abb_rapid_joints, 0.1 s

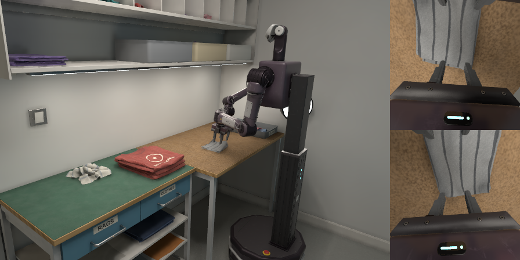R joints 67 26 -102 91 -63 -26 54, 439 -68 867, 13 3 -99, 98 12 13, 43. L joints 4 3 -23 94 -50 -89 -9, 423 46 869, 13 0 -99, -98 -12 -13, 42. Torso joints 862. Base. Camera -608 1735 1517, 57 -78 -28, -80 -60 3
T_ROB_R: MoveAbsJ [67.2,25.7,-101.6,90.7,-62.7,-26.4,54.1], vmax, fine, tool0;
T_ROB_R: g_MoveTo 43.1;
T_ROB_L: MoveAbsJ [3.8,2.5,-23.0,93.9,-50.4,-88.8,-9.4], vmax, fine, tool0;
T_ROB_L: g_MoveTo 41.6;
Set_torso [862.2];
Set_base [0.0,0.0,0.0];

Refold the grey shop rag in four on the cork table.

T_ROB_R: MoveAbsJ [66.4,25.4,-101.7,91.6,-64.9,-25.8,55.1], vmax, fine, tool0;
T_ROB_R: g_MoveTo 40.1;
T_ROB_L: MoveAbsJ [0.6,1.1,-22.2,95.3,-50.8,-91.4,-9.4], vmax, fine, tool0;
T_ROB_L: g_MoveTo 38.6;
Set_base [-0.2,0.0,0.0];
